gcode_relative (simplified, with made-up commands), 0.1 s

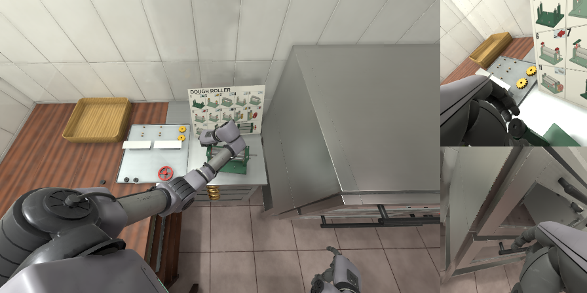R 390 -291 218, 0 0 -100, 100 0 0, 62, tips 15 -6 124, 25 99 125, 5 44 74, -11 40 66, -27 37 59. L 483 376 144, 1 -1 -100, 37 -93 1, 35, tips 15 -22 124, 23 -72 125, 5 -72 125, -11 -40 66, -27 -37 60. Base. Head 43 63. Camera 206 43 939, 33 31 -89, 68 -73 0

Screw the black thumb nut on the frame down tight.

T1 G91 G1 X0.0 Y0.0 Z0.0 A0.0 B0.0 C0.0 S62.5
T2 G91 G1 X-0.6 Y-0.1 Z-0.1 A0.2 B0.4 C10.4 S35.7
